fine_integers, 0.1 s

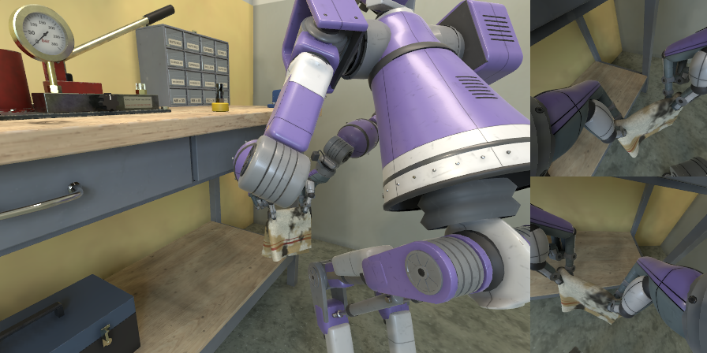R 294 120 590, -27 25 -93, 95 24 -21, 3, tips 18 28 125, 17 47 124, 6 45 63, -11 43 56. L 276 232 590, -17 -32 -93, -97 -11 21, 2, tips 11 -29 124, 18 -46 124, 7 -45 63, -10 -43 56. Camera -492 464 939, 93 -25 -27, -26 -97 1
29443,12042,58968,-17377,-21474,-363,252,1840,2833,12502,1736,4681,12419,616,4491,6295,-1071,4289,5596,27575,23175,58951,21027,-18191,1217,194,1144,-2874,12397,1753,-4645,12409,667,-4489,6291,-1010,-4327,5572

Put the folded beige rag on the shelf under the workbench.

29442,12042,58568,-17375,-21474,-369,0,1892,6317,11077,2378,1805,10656,617,4413,6353,-1074,4275,5582,27462,23178,58552,21023,-18197,1224,0,1890,-6087,11118,2353,-1783,10682,668,-4412,6350,-1009,-4264,5581
